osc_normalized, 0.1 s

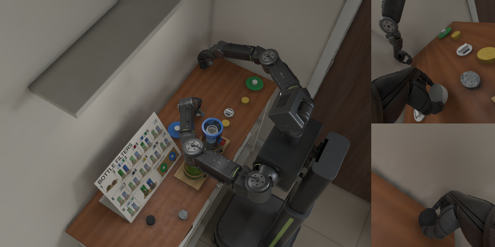R 678 -441 59, 0 0 -100, 99 -13 0, 23, tips 13 14 104, 12 63 105, 5 37 54, -8 33 49, -18 33 44. L 545 -148 59, 0 0 -100, -13 99 0, 23, tips 13 -16 104, 13 -65 105, 5 -37 55, -8 -33 50, -18 -33 45. Base. Camera 21 826 1704, 28 -45 -85, -85 -53 0

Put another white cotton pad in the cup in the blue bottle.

[0.001, -0.002, 0.010, 0.000, 0.000, 0.000, 0.79, 0.000, 0.000, 0.000, 0.000, 0.000, 0.000, 0.000, 0.000, 0.000, 0.000, 0.000, 0.000, 0.000, 0.000, 0.000, 0.000, 0.002, 0.008, 0.000, 0.000, 0.000, 0.81, 0.000, 0.000, 0.000, 0.000, 0.000, 0.000, 0.000, 0.000, 0.000, 0.000, 0.000, 0.000, 0.000, 0.000, 0.000, 0.000, 0.000, 0.000]
